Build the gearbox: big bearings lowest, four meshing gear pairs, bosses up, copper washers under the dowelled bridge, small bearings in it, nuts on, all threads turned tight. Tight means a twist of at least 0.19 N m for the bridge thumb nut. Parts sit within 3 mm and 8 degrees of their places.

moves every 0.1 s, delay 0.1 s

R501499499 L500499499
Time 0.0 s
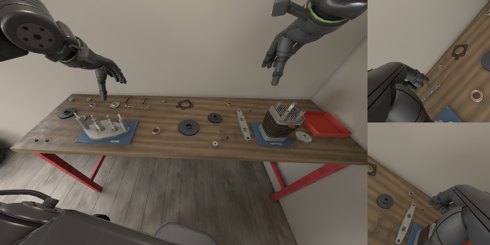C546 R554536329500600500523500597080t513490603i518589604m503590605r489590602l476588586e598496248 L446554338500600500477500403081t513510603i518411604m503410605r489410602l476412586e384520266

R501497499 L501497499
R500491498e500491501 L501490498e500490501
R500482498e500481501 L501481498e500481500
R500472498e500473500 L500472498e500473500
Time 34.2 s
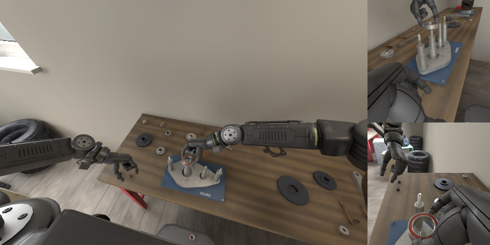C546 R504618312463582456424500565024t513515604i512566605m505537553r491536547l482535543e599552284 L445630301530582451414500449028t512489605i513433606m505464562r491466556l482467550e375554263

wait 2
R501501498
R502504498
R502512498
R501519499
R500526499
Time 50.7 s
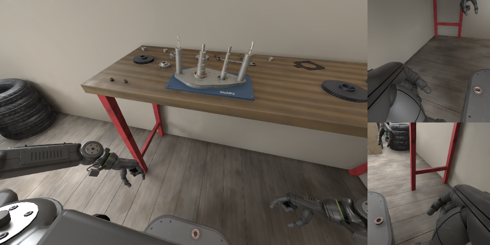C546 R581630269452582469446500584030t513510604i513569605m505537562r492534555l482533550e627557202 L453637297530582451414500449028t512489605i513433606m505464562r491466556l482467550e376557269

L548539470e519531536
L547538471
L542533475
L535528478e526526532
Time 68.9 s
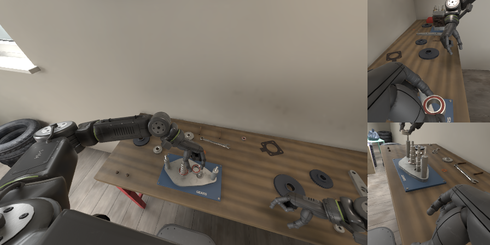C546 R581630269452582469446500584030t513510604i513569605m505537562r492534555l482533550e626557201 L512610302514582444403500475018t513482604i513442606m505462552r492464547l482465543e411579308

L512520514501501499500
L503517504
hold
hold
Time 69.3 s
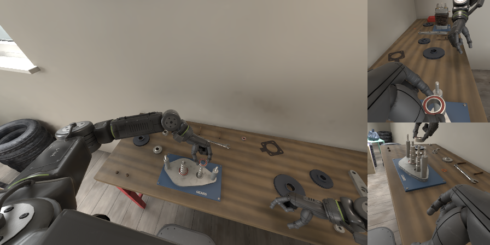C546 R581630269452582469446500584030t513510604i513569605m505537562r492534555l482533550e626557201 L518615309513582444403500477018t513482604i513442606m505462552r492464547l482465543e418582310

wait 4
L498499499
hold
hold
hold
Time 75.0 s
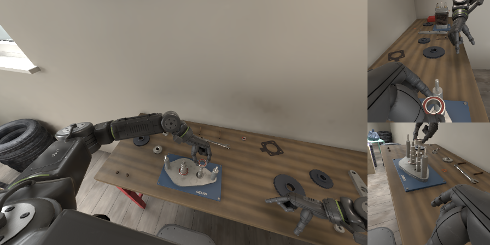C546 R581630269452582469446500584060t513490603i512589604m505537562r492534555l482533550e626557201 L518616309513582444403500477018t513483605i512442605m505462552r492464547l482465543e418583310

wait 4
L499502499
L499506499
L499514499e501503499
L499521499
L499526499
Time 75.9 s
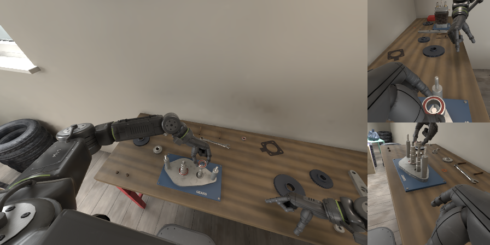C546 R581630269452582469446500584060t513490603i513589604m505537562r492534555l482533550e626557201 L518619309513582444403500477018t513483605i512442605m505462552r492464547l482465543e418583310

L499529499
L499530499
L499530500
L499526499
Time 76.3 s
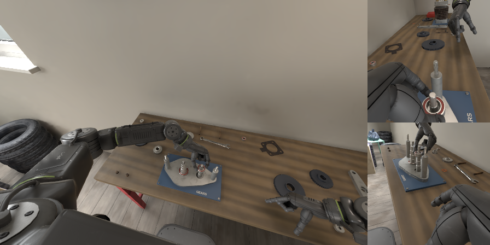C546 R581630269452582469446500584060t513490603i512589604m505537562r492534555l482533550e626557201 L518629309513582444403500477018t513483605i512442605m505462552r492464547l482465543e418587308

L499521499
L499513499
Lt500483496
hold
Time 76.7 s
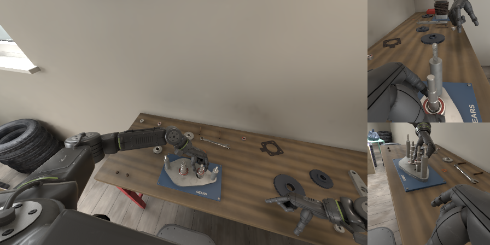C546 R581630269452582469446500584060t513490603i513589604m505537562r492534555l482533550e626557201 L518636309513582444403500477018t513483605i512442605m505462552r492464547l482465543e420591307

hold
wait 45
L499500499
L499501499
L500504499
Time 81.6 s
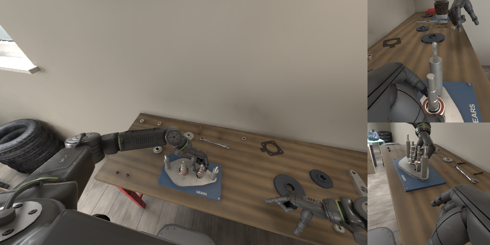C546 R581630269452582469446500584060t513490603i512589604m505537562r492534555l482533550e626557201 L518636309513582444403500477018t512483605i512442605m505462552r492464547l482465543e420591307

L500506499
L499510499
L499512499
L499514499
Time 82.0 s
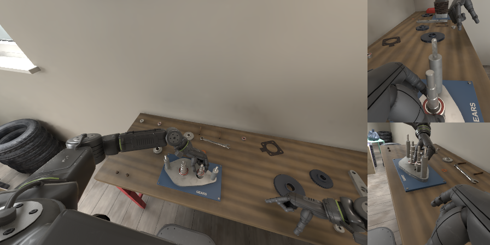C546 R581630269452582469446500584060t513490603i513589604m505537562r492534555l482533550e626557201 L519638309513582444403500477018t512483605i512442605m505462552r492464547l482465543e420592306

L499513499
L499509499
hold
hold
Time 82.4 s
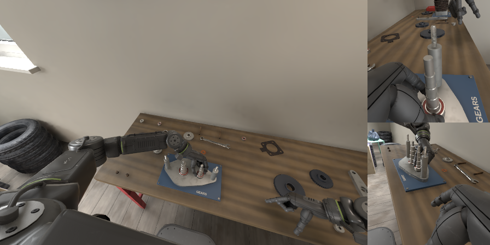C546 R581630269452582469446500584060t513490603i512589604m505537562r492534555l482533550e626557201 L518642309513582444403500477018t512483605i512442605m505462552r492464547l482465543e421594305

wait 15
Li503514496
hold
hold
hold
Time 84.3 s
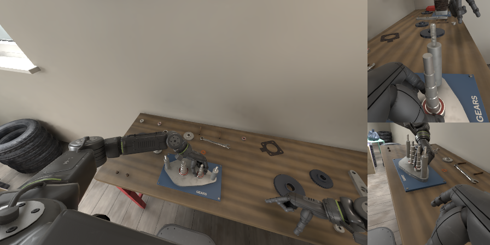C546 R581630269452582469446500584060t513490603i513589604m505537562r492534555l482533550e626557201 L519643309513582444403500477018t511483605i513442605m505462552r492464547l482465543e421594305

hold
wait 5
Lt503483496i501514496
hold
hold
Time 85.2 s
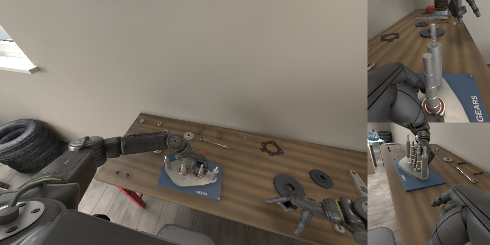C546 R581630269452582469446500584060t513490603i512589604m505537562r492534555l482533550e626557201 L519643309513582444403500477018t512483605i513442605m505462552r492464547l482465543e421594305

hold
hold
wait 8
L499499499t502485496i502513497
L499498500t501493499i501506499
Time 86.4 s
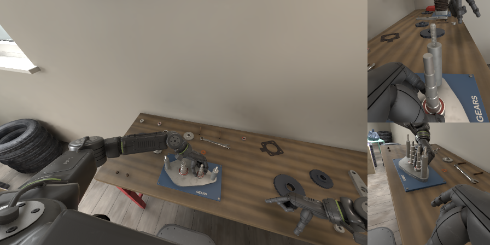C546 R581630269452582469446500584060t513490603i512589604m505537562r492534555l482533550e626557201 L519643309513582444403500477018t512483605i513442605m505462552r492464547l482465543e421594305

L498494500t500501500i500499500
L498491501t500496499i500503499m500501510r500502508l501502507
L498492501t501490498i501509498m500501509r500502507l501502506
Lt501483496i502515496m500500504r500501503l500501503
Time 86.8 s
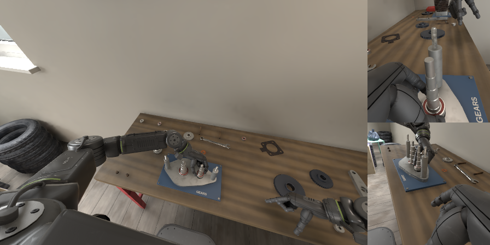C546 R581630269452582469446500584060t513490603i513589604m505537562r492534555l482533550e626557201 L518641309513582444403500477019t513483605i513441605m505464557r492466551l482467546e420593305

L498498500t501482496i502517495m500500497r500500498l500500498
L498500500m500500497
L498505500m500500497r500500498l501499498
L499510500m500500497r500500498l501499498
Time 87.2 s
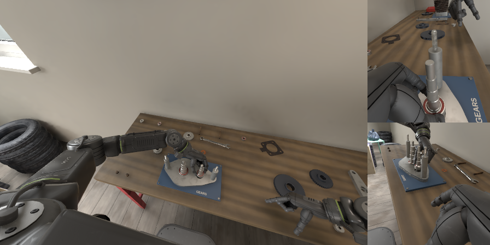C546 R581630269452582469446500584060t513490603i513589604m505537562r492534555l482533550e626557201 L518640309513582444403500477017t513482604i512441605m505464557r492466551l482467546e420593306

L499514500t500484496r500500498
L499514500e503503500
L499512500i503516496m500499498r499499498l500499499
L498511499
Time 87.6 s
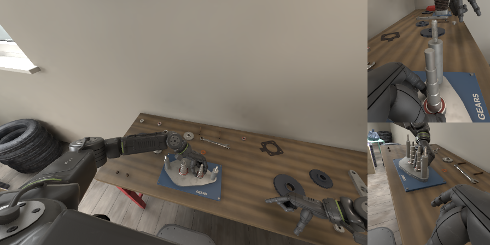C546 R581630269452582469446500584060t513490603i512589604m505537562r492534555l482533550e626557202 L518644310514582444403501477017t514482604i513442605m505464554r492466549l483466544e421594305

L498511499
hold
Lt498483496r500499499l500500499
hold
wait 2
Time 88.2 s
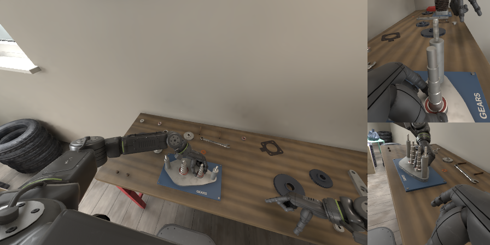C546 R581630269452582469446500584060t513490603i513589604m505537562r492534555l482533550e626557202 L518644310514582444403501477017t517483604i515442605m505463553r491464547l482465543e422594306

hold
L498504497t498489498i500509498
L498497497t500498500i500502500
L499491497t500501500i500499500
L499486498t496497500i498501500m500501509r500502508l500502507
L499487498t497491498i499507498m500501508r500502507
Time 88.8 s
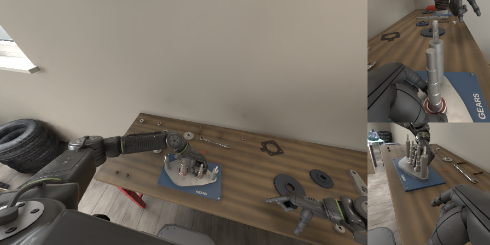C546 R581630269452582469446500584060t513490603i513589604m505537562r492534555l482533550e626557201 L518643309513582444403500477020t516484605i515440605m505463553r491464547l482465543e421593305

L498492498t498485497i500512497m500500504r500501503l501501503
Lt500485496i501513496m500500497r500500498l501499498
Lm500500497l501499498
Lt500494499i500506499m500500497r500500498l500500498
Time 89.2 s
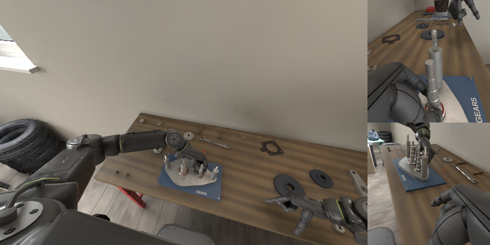C546 R581630269452582469446500584060t513490603i513589604m505537562r492534555l482533550e626557201 L518640309513582444403500477007t513474603i513447604m506463558r492466552l482467547e420592306

L499500500t500498500i500502500m500500497r500500498l500500498
L499505500
L499511500t500496499i501504499m500499499r500499499l500499499
L499515499r500499499
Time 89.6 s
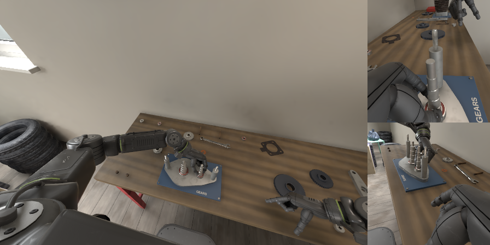C546 R581630269452582469446500584060t513490603i513589604m505537562r492534555l482533550e626557201 L518641309513582444403500477008t513475604i513447604m506463555r492466549l482467545e420592306

L499515499
L499516498t498494499i500505499r500499499
L499517497500500501500t498492499i500506499m500500499l500499499
Lt498491498i500507498r500499499
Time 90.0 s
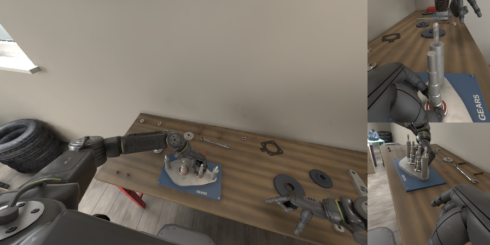C546 R581630269452582470446500584060t513490603i513589604m505537562r492534555l482533550e626557202 L518643311514582444403501477008t517476603i514448604m506462555r492465549l482466544e421594306

Lt497489497i500508498m500500498r500499499
Lt497487497i500510498l500500499
L498515497i500510498
hold
Lt496486496
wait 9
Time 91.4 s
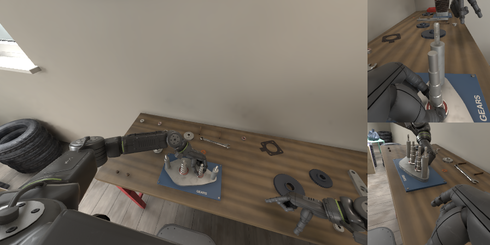C546 R581630269452582470446500584060t513490603i513589604m505537562r492534555l482533550e626557202 L519643311515582444403502477008t518476604i515450604m506462553r492464547l481465543e422594306

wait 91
Rt500508500i500491500 L498504497t498492498i500505498
R500499501t500512497i500485493 L498491497t500499500i500501500
Rt499514491i500485489 L498471497t500501500i500499500
R499498500t500512488i500490489 L499450498e492476510
Rt500507498i500497501m500500499r500500499 L498436498t501501500e491470512
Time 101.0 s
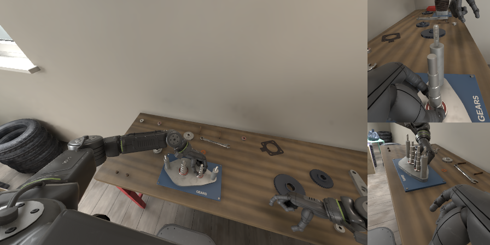C546 R581629269452582469446500584040t513502601i513573598m505537562r492534555l482533550e626557201 L518640309513582444403500477009t517477604i515448604m506462553r492464547l481465543e420593306

Rt500500497i500500498m500500501r500499500 L496436502500499500500t500503500i500498500e491470511
Rt500502497i500499498m500500501 L485450517500495500500t498509500i499489501m500501504r500502503l500500501
Rt500506498i501493497m500500499r500500499 L474467534500491500500t496512501i498485502m500500505r500501503l501502504
Rt500499498i500500498m500500499r499500500 L464482546499488500500i498487501m500499506r500502505l500501503
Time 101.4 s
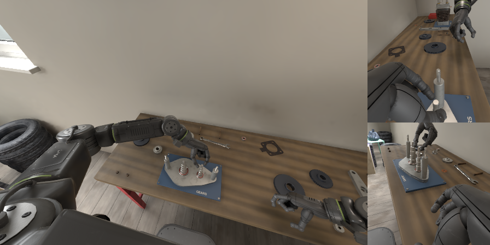C546 R581629269452582469446500584032t513508594i513570594m505536563r492533555l482533550e626557201 L517620311514582445403500475013t517480604i515445604m506463553r492464548l481465543e417583310

Rt500500499i500501500 L459491551499487500500t497506500m500500505r500501504l501501505
Rt500506498i501496499m500500499r500500499l500500499 L458495552500485500500m500501504r500500503
Rt500500498i500501499m500500501r500500501l500500501 L458498552500484500500i500499500m500501503r500500502l501501503
Rt500503499i500497499m500500499r500501500l501500500 L459499552500483500500i500499500r500500502
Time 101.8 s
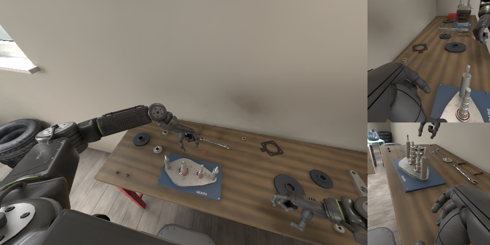C546 R581629269452582469446500584029t513511592i513568593m505537562r491533555l482533549e626557201 L505615327522582447408500461029t514489604i513432605m506463560r492466553l482467548e409579306

Rt500498499i500502499m500500501r500500501l500500501 L459501553500483500500t499500500l500500501e486491493
Rt500498499i500502499 L459503552501483500500
Rt500497500 L459506552501483500500
L460511551501483500500
